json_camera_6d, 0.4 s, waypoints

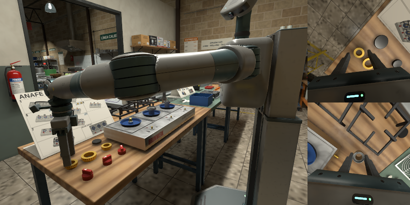R 88 -38 1389, 2 97 23, 5 -23 97, 45. L -317 204 622, 3 97 23, -28 -21 94, 70. Base. Camera 375, -3 -97 -23
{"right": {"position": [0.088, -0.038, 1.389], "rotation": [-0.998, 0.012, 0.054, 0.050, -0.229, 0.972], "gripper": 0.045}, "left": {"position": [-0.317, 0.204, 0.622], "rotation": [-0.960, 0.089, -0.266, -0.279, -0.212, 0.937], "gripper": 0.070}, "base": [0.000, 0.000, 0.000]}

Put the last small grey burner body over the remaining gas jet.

{"right": {"position": [0.050, -0.075, 1.279], "rotation": [-0.998, 0.016, 0.054, 0.048, -0.229, 0.972], "gripper": 0.035}, "left": {"position": [-0.317, 0.204, 0.622], "rotation": [-0.959, 0.088, -0.268, -0.281, -0.212, 0.936], "gripper": 0.070}, "base": [0.000, 0.000, 0.000]}
